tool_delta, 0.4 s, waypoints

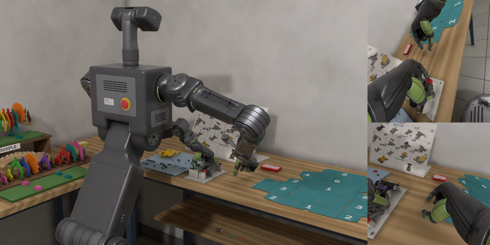R 232 617 1696, -28 86 44, 67 -15 73, 17, tips 15 24 124, 15 70 125, 7 44 74, -10 40 66, -21 39 60. L 88 625 1716, 0 100 1, -99 0 -13, 6, tips 18 -31 107, 18 -60 108, 6 -44 67, -10 -42 60, -22 -40 55. Base. Camera 664, 0 23 97, 100 0 0

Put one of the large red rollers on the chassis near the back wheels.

R500500500500500500501t500500500i500500500m500499499r500500500l500500499 L500500492500499500503t500503501i499496500m500500500r500500500l501500500 B500500500
